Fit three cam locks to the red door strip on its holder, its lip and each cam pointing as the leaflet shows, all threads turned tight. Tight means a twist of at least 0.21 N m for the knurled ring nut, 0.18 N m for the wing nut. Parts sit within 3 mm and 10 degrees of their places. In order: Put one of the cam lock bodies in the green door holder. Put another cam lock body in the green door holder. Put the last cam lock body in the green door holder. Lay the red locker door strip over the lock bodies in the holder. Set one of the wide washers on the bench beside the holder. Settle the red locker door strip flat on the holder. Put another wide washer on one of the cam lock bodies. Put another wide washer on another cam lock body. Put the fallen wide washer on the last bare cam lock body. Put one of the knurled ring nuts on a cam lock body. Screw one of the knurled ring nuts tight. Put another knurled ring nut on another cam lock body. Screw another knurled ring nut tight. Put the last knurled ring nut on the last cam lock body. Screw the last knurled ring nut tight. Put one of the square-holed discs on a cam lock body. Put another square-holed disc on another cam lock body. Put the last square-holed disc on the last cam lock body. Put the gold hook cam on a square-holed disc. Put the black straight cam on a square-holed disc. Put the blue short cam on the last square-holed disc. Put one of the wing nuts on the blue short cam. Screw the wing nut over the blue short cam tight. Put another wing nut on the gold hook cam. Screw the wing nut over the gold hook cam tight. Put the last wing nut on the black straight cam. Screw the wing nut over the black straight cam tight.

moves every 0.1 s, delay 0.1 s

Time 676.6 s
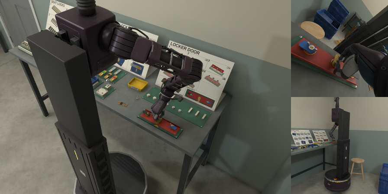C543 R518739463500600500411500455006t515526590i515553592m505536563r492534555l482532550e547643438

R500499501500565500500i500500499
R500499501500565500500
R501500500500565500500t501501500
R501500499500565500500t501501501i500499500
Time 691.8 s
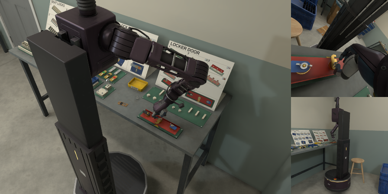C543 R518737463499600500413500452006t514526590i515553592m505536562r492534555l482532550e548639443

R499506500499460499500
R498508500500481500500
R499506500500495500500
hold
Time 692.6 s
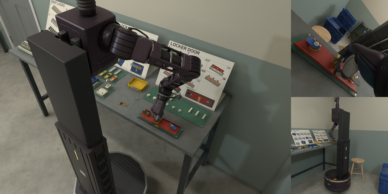C543 R518739463500600500438500421006t514526590i515553592m505536562r492534555l482532550e546643448

R500500500500545500500
R500500500500546500500
R500499501500546500500
R499499502500545500500
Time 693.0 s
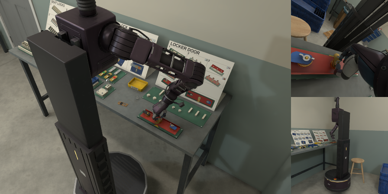C543 R518739463500600499404500472006t513526590i515553592m505536562r492534555l482532550e547643435

R499499501500539500500t502500500
R500500501501532500500
R500500501501528500500t502501500
R500499501500527500500
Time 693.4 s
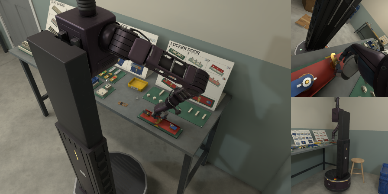C543 R519739463500600500402500520007t513525590i515553592m505536562r492534555l482532550e547642424

R500499501500527500500
R500500501500526500500t503502500i499500499
R500500500500526500500
R499499501500527500500
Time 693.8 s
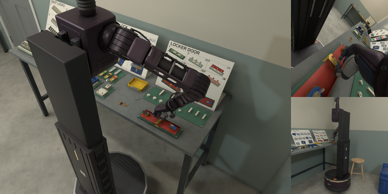C543 R519739463499600500416500554007t513525591i515553592m505536562r492534555l482532550e547641417

R499499501500527500500t504502500
R499499501500527500500
R500500501500526500500
R500500500500526500500
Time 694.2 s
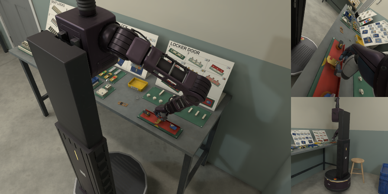C543 R519739463499600500441500581007t513525591i515553592m505536562r492534555l482532550e546640412

R499500500500527499500t506503500
R499499500500526499500t503503499i500497499
R500500501500520500500t503506497i501494497m500500498r499501498l500501498
R500500501500514500500t504510495i502490495m500500497r500500497l501500498
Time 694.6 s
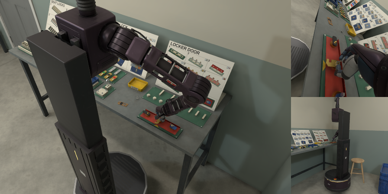C543 R519739463500600499470500595007t510525591i515554591m505536562r492534555l482533550e545640410

R500499501501510500500t505511495l501500498
R500499500500509500500i501490495m500500497r500500498l501500498
R500499500500510500500i501491496m500500497r500500498l500500498
R501499500500510500500t507509496i501492496r500500498l500500498
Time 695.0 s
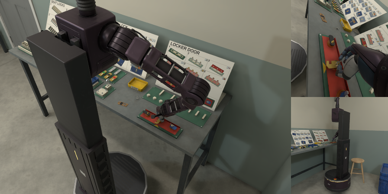C543 R519739463500600500485500599005t509526590i516552591m505536557r492534551l483533546e544641409

R501499500500509500500t507508497i501493497m500500497r500500498l500500498
R501499500500509500500r500500498
R500500500500509499500t506505498i499495498m500500498r500500498l500501498
R500500500500510499500t506504498i499497498m500501498r500501498
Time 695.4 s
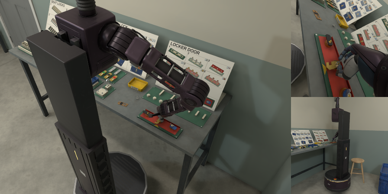C543 R519739463499600500495500600005t508526590i516552591m505536555r492533549l482533545e544641408

R501500500500510500500t506503499i499497499m500501499r499501499
R501499500500511500500t507502499i500498499m500501501r499502500l500501501
R501499500500516500500t507502500i500499500m500500503r500501502l500500502
R500500501500498500500m500499503r500500503
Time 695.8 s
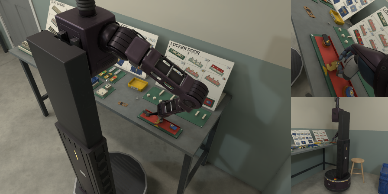C543 R519739463499600500511500599006t508526590i516552591m505537555r492535549l482534545e542643407

Ri499499500m500499503l500499502
hold
Rm500500502r500500501
hold
R499500500500502500500t506502500r500500501l501500501
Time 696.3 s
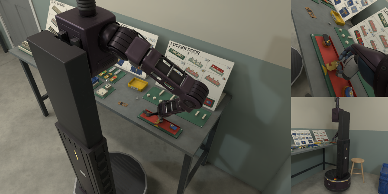C543 R519739463499600500503500600006t509526590i516552591m505536559r492535552l482533547e543642407

R500500500500507499500m500500501
R501500499500514499500t506501500i499500500r500500501
R501500499500518499500m500500501r500500501l500500501
R502500499500517500500m500500501
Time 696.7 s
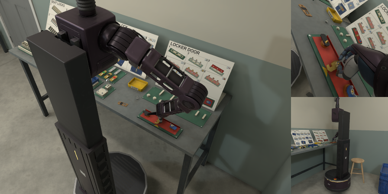C543 R519739463500600500520500598006t507526590i516552591m505536560r492534553l482533548e541644406

R502500499500512500500r500500501
Rm500500501l500500501
hold
hold
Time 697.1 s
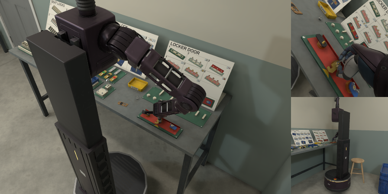C543 R519739463500600500526500596006t507526590i516552591m505536561r492534554l482533549e541645406

R500500500500500500500
hold
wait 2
R499500501500500500500
hold
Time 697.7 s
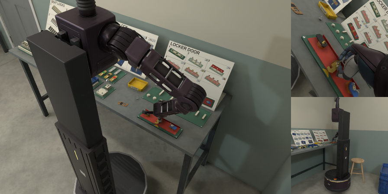C543 R519739463499600500526500597006t507526590i516552591m505536561r492534554l482533549e541645406

hold
hold
R500500500500489499500t506501500
R501500499500476499500t506498500i499503500r500499501
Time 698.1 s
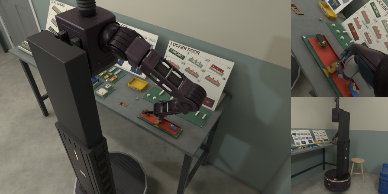C543 R519739463499600500524500597006t507525590i515552591m505536561r492534554l482533549e541644406

R502499499500466499500t505493501i498508500m500500501l500500501
R501498500500464500500t504492499i498510500m500500502r500500501
R500493501500475500500t502492500i499509500r500500501
R497488503
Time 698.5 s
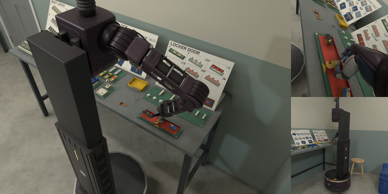C543 R520739463500600500480500598017t513519590i514561591m505536562r492534555l482533550e544640407

R490485515i500502500
R482487528500502500500e511497530
R473491542500503500500
R467496551500504500500
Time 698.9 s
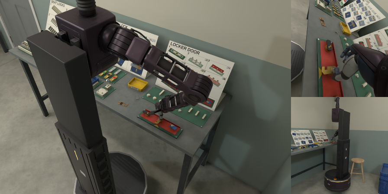C543 R515734470500600501477499597022t513515591i514564591m505536563r492534555l482533550e548639418

R463499555499504500500
R462500556499505500500e490519558
R462499556500505500500e485517558
R463500555500505500500e480517555
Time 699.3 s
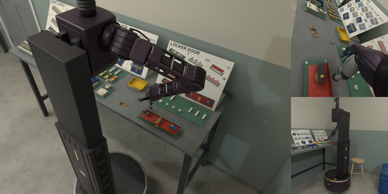C543 R501734492500600500483500599022t514515591i514564591m505536563r492534555l482533550e545646441

R466503551501505500500e476516549
R470507545501504499500
R479516530500503499500
R488523516500502500500
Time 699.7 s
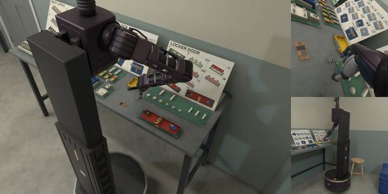C543 R488737513500600500490500599022t514515591i514564591m505536563r492534555l482533550e535653458

R496521505
R498514500
R499507500
hold
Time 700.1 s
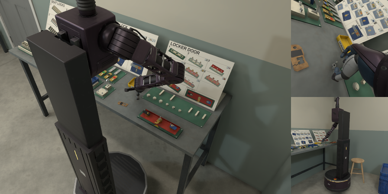C543 R487743514500600500491500600022t514515591i514564591m505536563r492534555l482533550e531657458

hold
hold
hold
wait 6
R500503500
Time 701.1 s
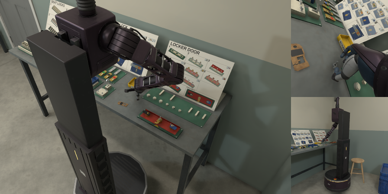C543 R487743514500600500491500600022t514515591i514564591m505536563r492534555l482533550e531657458

R501506500
R501509499500499500500
R500510499
R499509500
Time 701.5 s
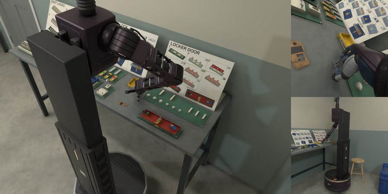C543 R488747513500600500490500599022t514515591i514564591m505536563r492534555l482533550e530659457

R499506501
hold
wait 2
Rt500505500i500495500
hold
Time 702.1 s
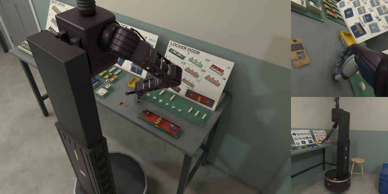C543 R488748514500600500490500599022t514515591i514564591m505536563r492534555l482533550e529660457

Ri501495500
Ri501495500
Rt501502500i501495500
Rt500498500i500499500
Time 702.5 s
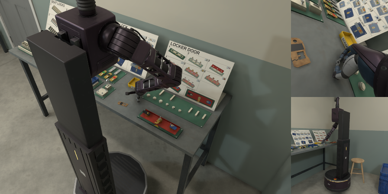C543 R488748514500600500490500599015t514520591i515558592m505536563r492534555l482533550e529660457

Rt500501499i500498499m500500498r500500499l500500499
Rt500503498i500498498m500500497r500500497l500500498
Rt500505499i500496499l501500498
Rm500500497l501500498
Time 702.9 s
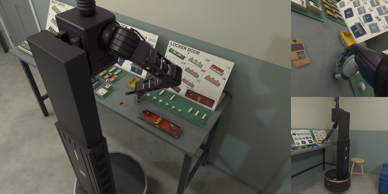C543 R488748514500600500490500599014t514520590i514557591m505536560r492534553l482533549e529660457

Rm500500497r500500498l501500498
Rt501502499i501497499r500500498l500500498
Rt500502501i500497501m500500504r500500503l500499503
Rt500503501i500497501
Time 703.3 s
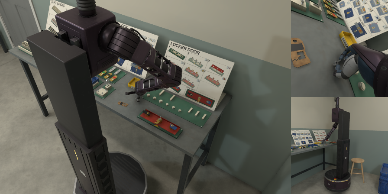C543 R488748514500600500490500599008t514524589i515552590m505536557r492534551l482533546e529660457

Rt500503501i500497501
Rt501504500i500501500
R499500500t500492500i499511499
Rt499487500i498516499
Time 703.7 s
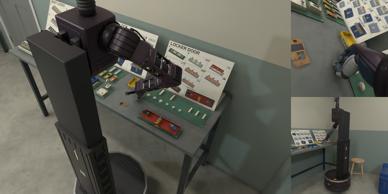C543 R488748513500600500490500599007t514526590i515554592m505536562r492534555l482532550e529659457

R499500501t499486500i499512499
Rt499494500i499504500
Rt500499500
Rt501502500
Rt500501500i500499500
Rt500501500
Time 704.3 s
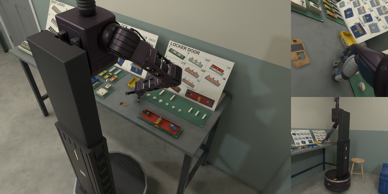C543 R488748514500600500490500599022t514515590i513564591m505536562r492534555l482532550e529659457

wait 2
R499498500
R499494500
R499489500
R498485500
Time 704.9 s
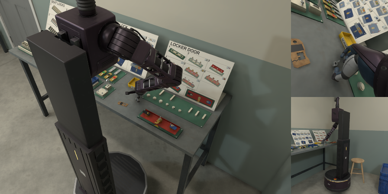C543 R488746514500600500490500599022t514515590i513564591m505536562r492534555l482532550e530658457

R499486500
R499491500
R499495500
hold
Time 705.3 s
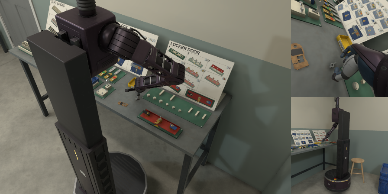C543 R487742513500600500490500599022t514515590i513564591m505536562r492534555l482532550e532656457

R499499501
hold
hold
R499495500
R499489500
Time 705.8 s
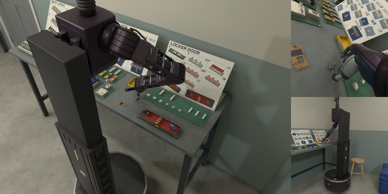C543 R487741514500600500490500599022t514515590i513564591m505536562r492534555l482532550e532656457

R499479500500501500500e510488503
R501469500500502500500e514483503
R508460499500506500500e519478498
R519457497500511500500e522476490
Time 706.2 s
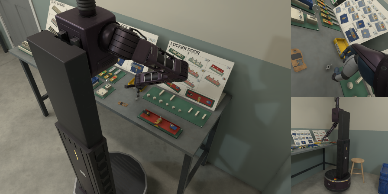C543 R488732513500600501492499600022t514515590i513564591m505536562r492534555l482532550e538650457

R535468494500515500500e523478481
R549481491499517500500
R557490490499517500500
R556493490500517500500
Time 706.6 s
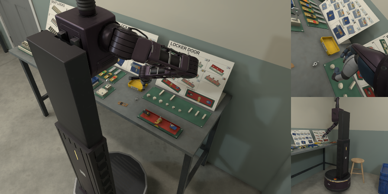C543 R503720510500600500513500599022t514515590i513564591m505536562r492534555l482532550e546642447

R551494491500515499500e512485475
R544495492500513499500e510485481
R536496494500509499500
R528496496500506500500
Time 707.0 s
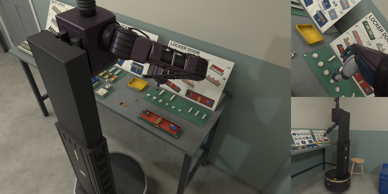C543 R523718506500600500532500595022t514515590i513564591m505536562r492534555l482532550e551636439

R519497497500504500500
R511498498
R505499499
hold
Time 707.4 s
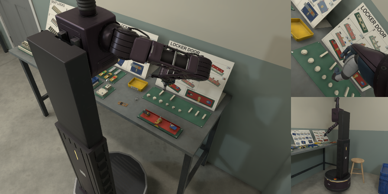C543 R531717505500600500536500593022t514515590i513564591m505536562r492534555l482532550e552634436

hold
hold
B498503501
B490511505
B480523510
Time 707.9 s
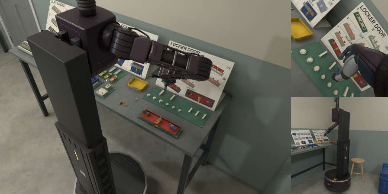C543 R530717505500600500536500593022t514515590i513564591m505536562r492534555l482532550e549634437

B471533514
B465540516
B463542518
B465541518
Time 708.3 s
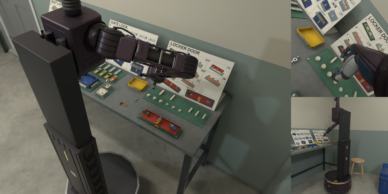C543 R507717509500600500532500595022t514515590i513564591m505536562r492534555l482532550e528634442

B469535515
B477527511
B486516507
hold
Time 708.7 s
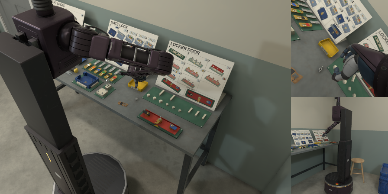C543 R486717512500600500528500596022t514515590i513564591m505536562r492534555l482532550e513634445

hold
hold
hold
hold
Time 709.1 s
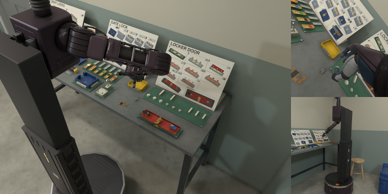C543 R487717512500600500528500596022t514515590i513564591m505536562r492534555l482532550e513634445

hold
hold
hold
hold
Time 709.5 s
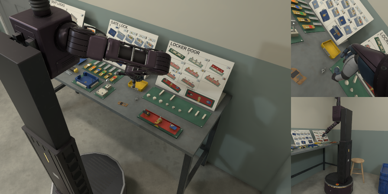C543 R486717512500600500528500596022t514515590i513564591m505536562r492534555l482532550e513634445

hold
hold
R498504500
R499511500
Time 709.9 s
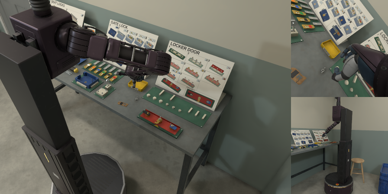C543 R486717512500600500528500596022t514515590i513564591m505536562r492534555l482532550e512634445

R499522500
R500531500
R500539499500499500500
R500542499e485525506
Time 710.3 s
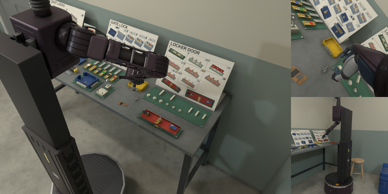C543 R486727512500600500528500596022t514515590i513564591m505536562r492534555l482532550e509642446

R499537499
R499530500
R500520500
R500512499500500499500
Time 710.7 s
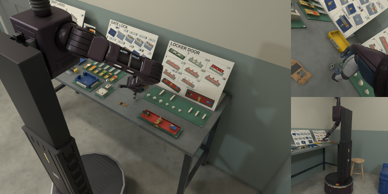C543 R486741512499600500527500596022t514515590i513564591m505536562r492534555l482532550e503650448

R499505500
hold
hold
hold
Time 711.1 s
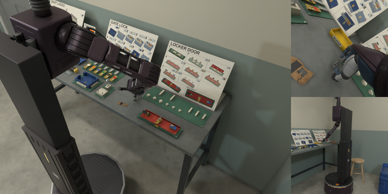C543 R486743512500600500527500596022t514515590i513564591m505536562r492534555l482532550e503651448

hold
hold
R499500500
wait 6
R500503500
R500506500
R500509500
R499510500
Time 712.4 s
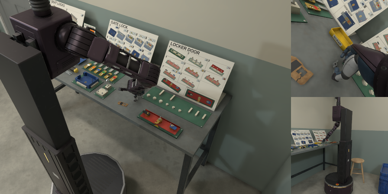C543 R487745512500600500527500596022t514515590i513564591m505536562r492534555l482532550e501652449

R499508500
R499505500
R499503500
hold
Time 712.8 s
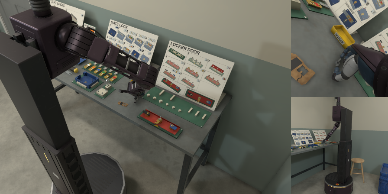C543 R487748512500600500527500596022t514515590i513564591m505536562r492534555l482532550e500654449

hold
hold
Rt500504500i500495500
hold
hold
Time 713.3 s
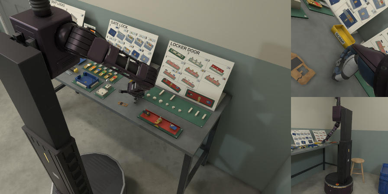C543 R487748512500600500527500596018t514518590i514560591m505536562r492534555l482532550e500654449

Rt501503500i501495500
hold
Rt500501500i500498500
Rt499500499i500499499
Rt499502499i500497499m500500497r500500498l500500498
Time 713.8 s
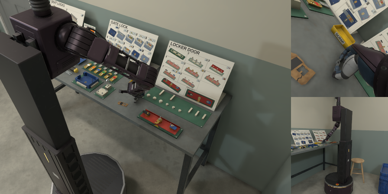C543 R487748512500600500527500596015t514519591i514557592m505536562r492534555l482532550e500654449

Rt500502499l501500498
Rt501504499i501495499r500500497
Rm500500497l501500498
Rr500500498l500500498
